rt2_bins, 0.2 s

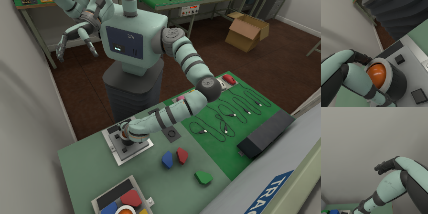R 379 3 460, 68 51 -53, 60 -80 0, 81, tips 13 -10 103, 18 89 104, 3 90 105. L 402 150 85, 0 1 -100, 39 92 1, 81, tips 13 11 103, 18 -90 104, 4 -90 105. Base. Camera 699 348 742, -62 -12 -78, -31 95 9

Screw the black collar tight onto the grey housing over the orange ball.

0 128 128 128 128 128 128 0 128 128 128 128 128 128 128 128 128 127 128 129 128 128 172 0 128 128 128 128 128 128 128 128 128 128 128 128
